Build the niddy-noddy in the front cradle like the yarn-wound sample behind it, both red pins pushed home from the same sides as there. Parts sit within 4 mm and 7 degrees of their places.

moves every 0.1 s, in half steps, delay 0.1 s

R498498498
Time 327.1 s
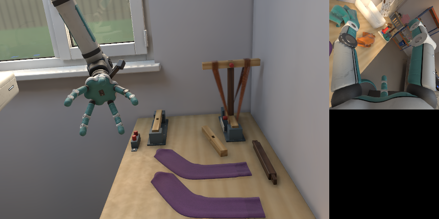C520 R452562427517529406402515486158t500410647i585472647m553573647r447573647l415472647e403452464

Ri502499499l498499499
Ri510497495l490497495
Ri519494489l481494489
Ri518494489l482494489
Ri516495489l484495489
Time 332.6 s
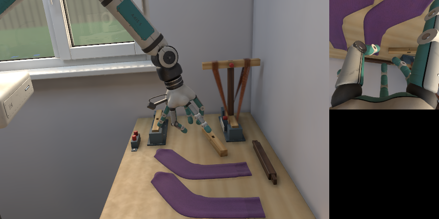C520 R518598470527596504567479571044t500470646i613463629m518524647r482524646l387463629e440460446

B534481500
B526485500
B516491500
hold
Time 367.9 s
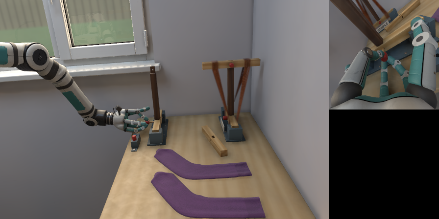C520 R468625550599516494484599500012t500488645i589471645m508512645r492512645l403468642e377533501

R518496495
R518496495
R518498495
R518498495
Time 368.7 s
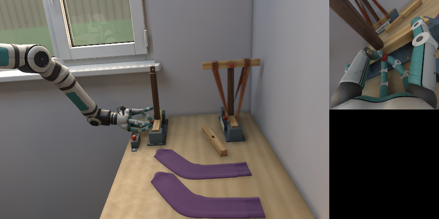C520 R472625550599516494484599500012t500488645i589471645m508512645r492512645l403468642e379535499

R518496495
R518496495
R516498495
Rt500525481r515478481
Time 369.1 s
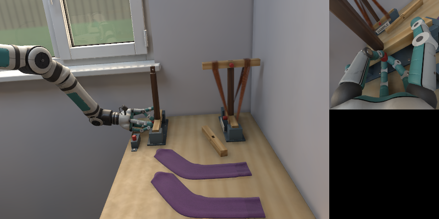C520 R474625550599516494484599500012t500488645i589471645m508512645r492512645l403468642e379535499

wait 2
R508496497t500513492m491489492r508488492l499500499
R506496496t500500501m500499500r501500500l499500500
R506496496t500499500m501500500r500501500
Rm501500500l499499499
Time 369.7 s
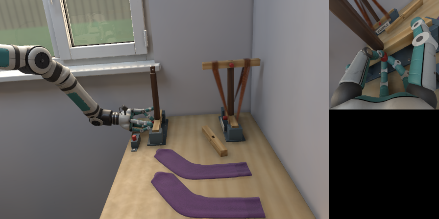C520 R474625550599516494484599500014t500486646i589471645m509513646r491513646l404469642e380535499

Rt500500499m500500499r500500499
Rt500498500i502499499m500500499r500500499l499500500
Rt500495500m501502499r498502499
Rt500495501l499500500
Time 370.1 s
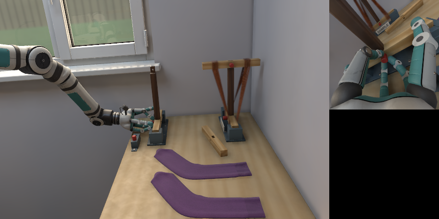C520 R475625550599516494484599500017t500486644i590471645m510514645r490515645l402468641e380535499

R498498498t500495501r499501500
R492496497t500490502i507498496m503504501r497503501l494498496
R486496499502500500500t500485502i513496492m505507501r495506501l492497494
R472496498504502500500t500487501i513496492m507509501r493509501l492497494
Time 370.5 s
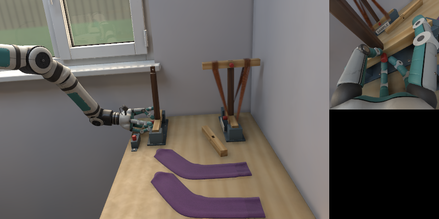C520 R474625550598516494484599501030t500475646i596469641m513518646r487518645l398467639e379534499

R460494495506504502500t500493501i512496492r495506501l493498494
R455482487511510509500t500498501i509497493r497504501l494498495
R456472477521518514500i508497494
R454464465531526518500t500501500
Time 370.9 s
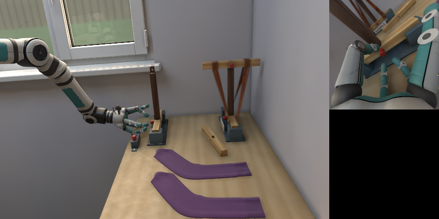C520 R465623547597523489479597511046t500468647i609464632m518525646r482525646l392465634e376524503

R455460453538532525500i503499497l496499496
R458458447544536527500i501500499l497499497
R458460441544538527500i501500499l497499497
R458464437544540527500
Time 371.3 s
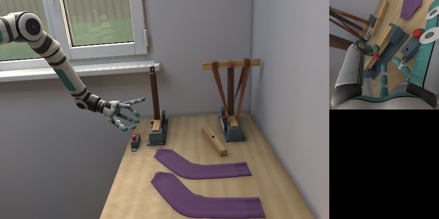C520 R455616536586545477469583546046t500469647i612464630m518525646r482525647l390465632e375501502

R461468435544540527500
R463472433544538529500l496499496
R465474429544538529500
R469476428544538527500
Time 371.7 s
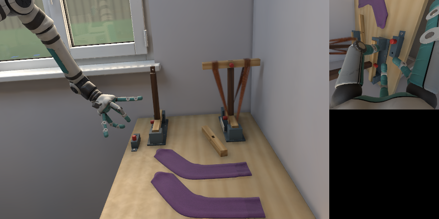C520 R446610523568569474472557578046t500469647i612464629m518525646r482525647l389464631e377479494

R475480430544538527500
R486484443540534525500
R497488456534530523500
R506492472523522516500
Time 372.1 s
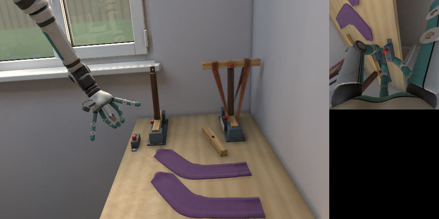C520 R443608511549586483487527595046t500469647i612464629m518525646r482525647l389464631e381465482

R509494487515512509500
R504496496508506505500
hold
R500498498
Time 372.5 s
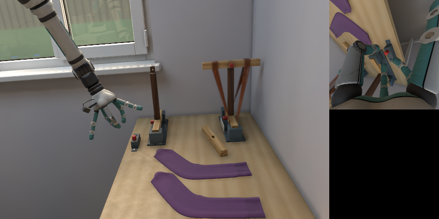C520 R444607510544589486492519598046t500469647i612464629m518525646r482525647l389464631e382464479

hold
hold
hold
B502498500
B509494500
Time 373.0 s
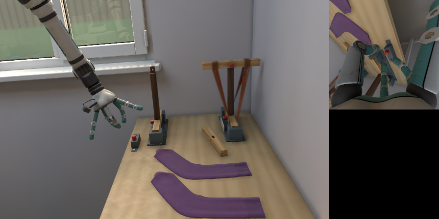C520 R444607510544589486492520598046t500469647i612464629m518525646r482525647l389464631e383464479

B518488500
B528481500
B536475500
B542471500
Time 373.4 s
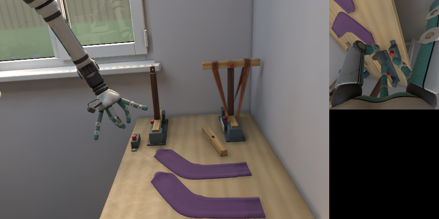C520 R454607506544589486492520598046t500469647i612464629m518525646r482525647l389464631e395464474

B545469500
B546469500
B545470500
B542471499
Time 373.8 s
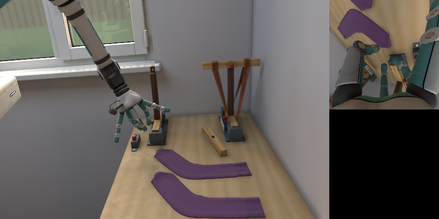C520 R476608497544589486492520598046t500469647i612464629m518525646r482525647l389464631e417464465

B537474499
B531479500
B523485500
B513491500
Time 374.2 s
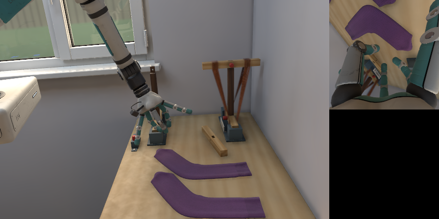C520 R493608489544589486492520598046t500469647i612464629m518525646r482525647l389464631e432464459

hold
hold
hold
hold
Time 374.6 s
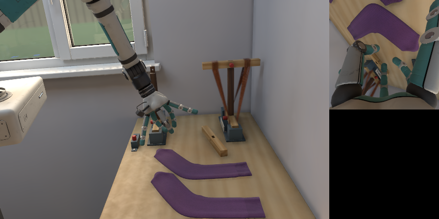C520 R495607489544589486492520598046t500469647i612464629m518525646r482525647l389464631e433464458

hold
hold
hold
hold
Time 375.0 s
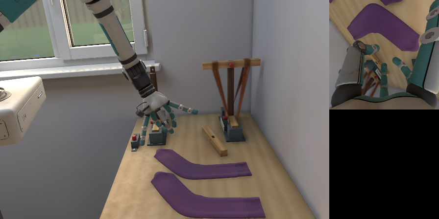C520 R495608489544589486492520598046t500469647i612464629m518525646r482525647l389464631e434464458

R502498500506506502500
R510500501512514507500
R520500505521526514500
R527500510531536516500
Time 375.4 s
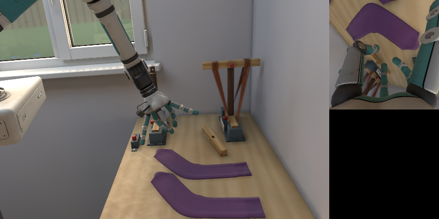C520 R497608489540591488498514599046t500469647i612464629m518525646r482525647l389464631e436464456

R537498517539542517500
R543498521543546515500
R546498523545550509500
R549498522546550505500
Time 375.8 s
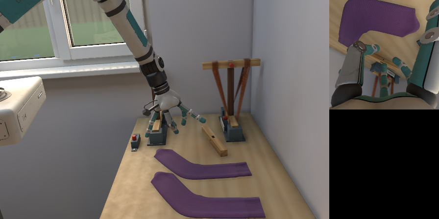C520 R505608494527596505530487594046t500469647i612464629m518525646r482525647l389464631e443466451

R551500522544552501500
R553500522540554497500
R550504524538552497500
R550506524538552495500
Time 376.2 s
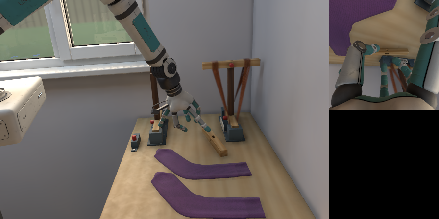C520 R517609500533592522563461567046t500469647i612464629m518525646r482525647l389464631e447470449

R549508522538550497500
R544510523538548497500
R539512521534540498500
R531512514530532500500
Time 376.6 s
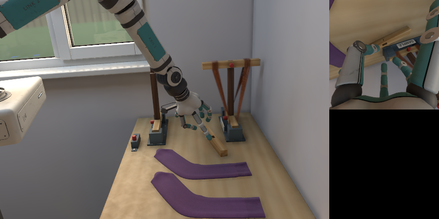C520 R528611506545583532580446527046t500469647i612464629m518525646r482525647l389464631e451477450

R520508507522522500500
R512504505514514501500
R504500502506506500500
R500500498
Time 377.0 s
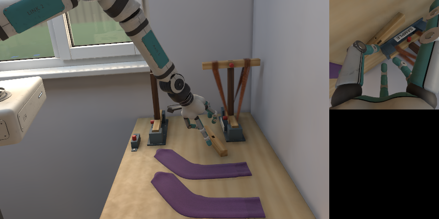C520 R532613508550579537583444507046t500469647i612464629m518525646r482525647l389464631e453480451

hold
hold
R500502500498500504500
R504506502493500508500
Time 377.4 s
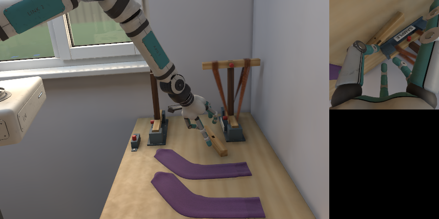C520 R532613508550579536583444507046t500469647i612464629m518525646r482525647l389464631e453481451

R510514507487500513500
R515522511482500521500
R517528513476500524500
R517528513474502524500
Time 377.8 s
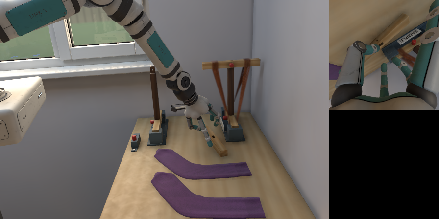C520 R535618510540588528589456512046t500469647i612464629m518525646r482525647l389464631e455489453

R515526511474504520500
R511524509477504514500
R510524505481504509500
R506524502488504505500
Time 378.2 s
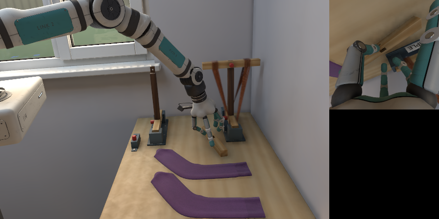C520 R538624512527596510594471517046t500469647i612464629m518525646r482525647l389464631e456504457

R504526500492502503500
R504526500
R502524498
R500518496
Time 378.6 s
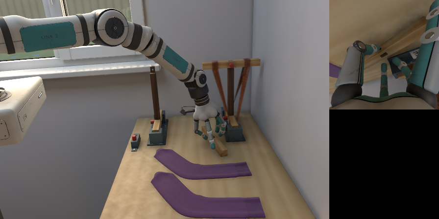C520 R539630513525597504595475517046t500469647i612464629m518525646r482525647l389464631e456513458

R500512496
R500506498
hold
R498500498
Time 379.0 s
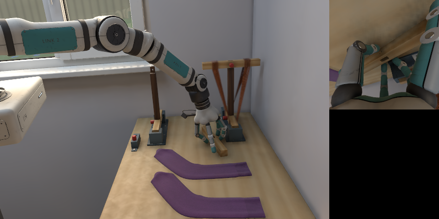C520 R540633513525597504595474517046t500469647i612464629m518525646r482525647l389464631e456516458

hold
hold
Rt500502500m500499500r501499500l498499498
Rt500505500m498496500r503496500
Rt500508500m495494500r505493500
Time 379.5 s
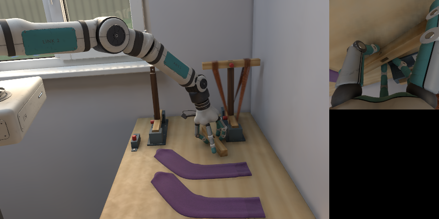C520 R540634513525597505595474517044t500470647i612464629m518525646r482524647l389464631e456516458

Rt500510500m494492500r506491500
Rt500511500m493491500r507490500
Rt500501499m497496500r501499499
Rt500511493i498501502m495492494r506490493l501500500
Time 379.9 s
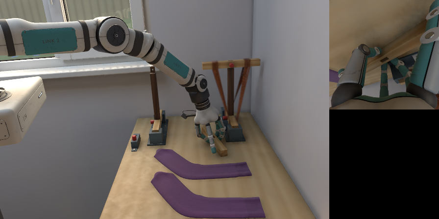C520 R540633513525597505595474517029t500478648i612464629m513519648r487519649l389464631e456516458

Rt500523484i494502505m490483487r511482486l503501503
Rt500530479m487479484r514477483l506502505
Rt500529479i494502505m489480486l506502505
Rt500530479i494502505r510478486l506502504
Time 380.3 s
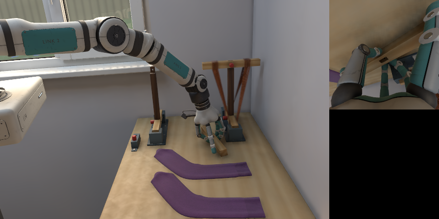C520 R540634513525597504595474517022t500479646i607465634m509517644r492517644l394466635e456516458

Rt500529480i494502505m493480488r508478487l505502504
Ri494502504r507477486l505501503
Ri494502504m494479487r506477486l505502503
Ri493502504l503501502
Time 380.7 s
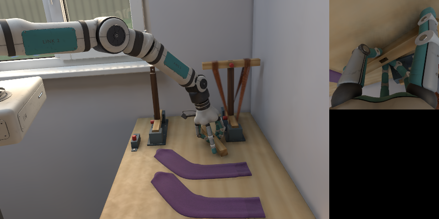C520 R540634513525597504595474517022t500480645i600468639m508517644r492517644l400468640e456516458

Ri493502504m495478488l504501502
Ri493502504r505476487l504501502
R496494498
Ri496501502m495478488r504476487l504501502
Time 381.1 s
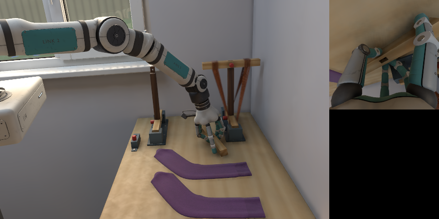C520 R540634513525597504595474517022t500480645i593470644m509516644r492516644l405469643e456515458

R498496498
Rt500529479m497478487r504476486l504501502
R498494498
R498486498m498478488r503476486
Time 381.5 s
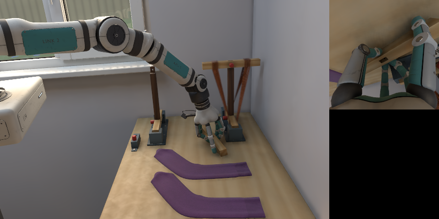C520 R540633513525597505595474517022t500479645i590471645m509516644r492516645l409470644e456515458

R498474498
R500462498t500530479r502476487l501501500
R494446498500498500500
R484434497496494504500m499478489r501476488
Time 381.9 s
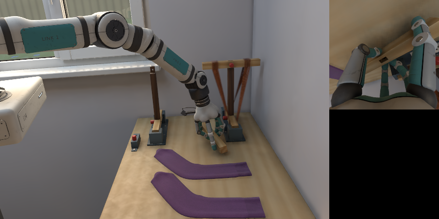C520 R540628513525597505595474517022t500479646i590471645m509516644r491515644l411471645e456508458

R470420496494486506500
R456414497491478509500
R442408496489472511500m500478489r500476487
R432404497487466513500
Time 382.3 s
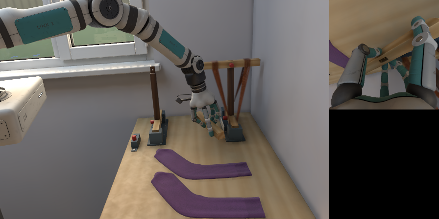C520 R532611513520598502593480530022t500479646i590471645m509516644r491516645l411471645e452490457

R426400503487462513500
R423400506489460513500t500531478m501478489r499476488
R425404513493460512500
R424406519495458510500m502478490
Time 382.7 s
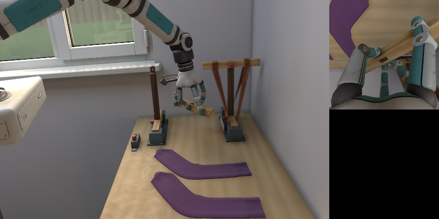C520 R517591514512599499582491556022t500479646i590471645m509516644r491515645l411471645e443472456

R426408527495456510500
R425410537495456510500m503478490r498475488
R428414547497454508500
R432420557502454506500
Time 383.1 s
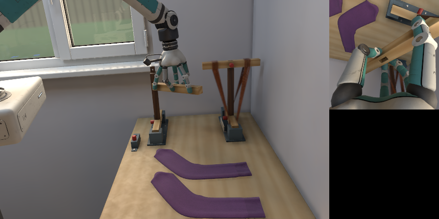C520 R501572521506600499560497580022t500479646i590471645m510515644r491515645l411471645e434461455

R435428567504452504500m503478490r497475488
R440436578504452504500
R448446580504454504500
R456460577506458502500m505478490r496475488
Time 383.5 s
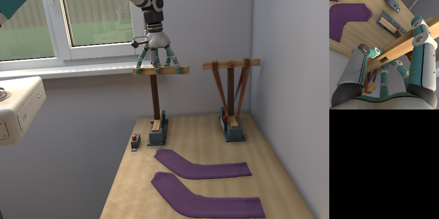C520 R488557537503600503529497596022t500479646i590471645m510515644r490515645l411471645e427460459

R465470562506468500500
R477480540504480500500
R486488521502488500500t500531477r495475488
R496494506
